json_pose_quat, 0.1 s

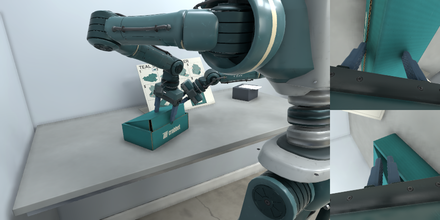R 551 44 101, 49 66 -57, -34 -46 -82, 11. L 455 163 107, 28 8 -96, 91 31 29, 74. Base. Camera -290 591 421, 82 -47 -33, -52 -85 -7
{"right": {"position": [0.551, 0.044, 0.101], "rotation": [0.438, -0.842, 0.279, -0.146], "gripper": 0.011}, "left": {"position": [0.455, 0.163, 0.107], "rotation": [0.090, 0.576, 0.804, 0.115], "gripper": 0.074}, "base": [0.000, 0.000, 0.000]}

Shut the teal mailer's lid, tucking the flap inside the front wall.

{"right": {"position": [0.562, -0.004, 0.118], "rotation": [0.442, -0.832, 0.293, -0.163], "gripper": 0.024}, "left": {"position": [0.447, 0.160, 0.096], "rotation": [0.088, 0.577, 0.804, 0.114]}}
